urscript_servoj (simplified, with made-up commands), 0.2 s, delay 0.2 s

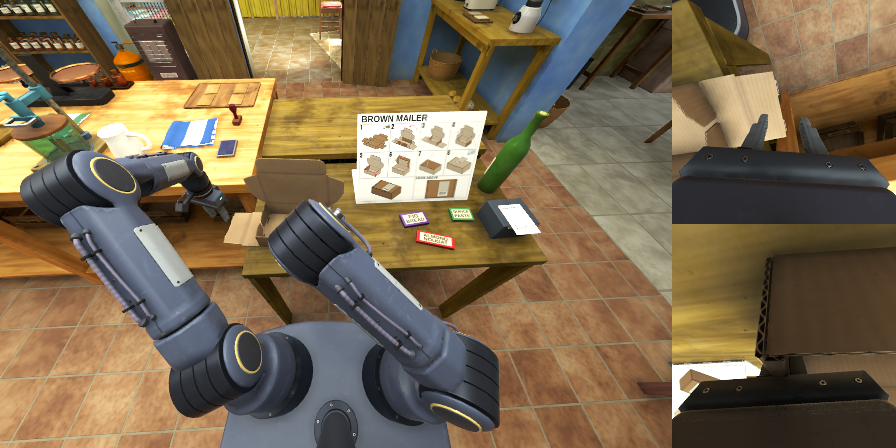R joints -64 74 -43 98 -24 4 69, 539 41 22, 62 -4 -78, 0 100 -5, 12. L joints 23 40 -1 76 -21 57 -30, 513 433 76, 0 0 -100, 28 96 0, 45. Torso joints 585. Base. Head 2 54. Camera 42 4 705, 58 2 -81, 4 -100 0
right: servoj([-1.1148, 1.2991, -0.7543, 1.7117, -0.4233, 0.0615, 1.2130])
right: rq_move(228)
left: servoj([0.4033, 0.6904, -0.0232, 1.3343, -0.3605, 0.9994, -0.5256])
left: rq_move(150)
set_torso([0.585])
set_base([0.000, 0.000, 0.0000])
set_head([0.0352, 0.9503])

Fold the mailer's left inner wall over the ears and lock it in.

right: servoj([-1.1477, 1.3750, -0.7961, 1.7028, -0.3963, 0.0374, 1.2499])
right: rq_move(233)
left: servoj([0.4002, 0.7562, -0.0857, 1.3235, -0.3156, 0.9296, -0.3076])
left: rq_move(164)
set_torso([0.584])
set_head([0.0373, 0.9495])
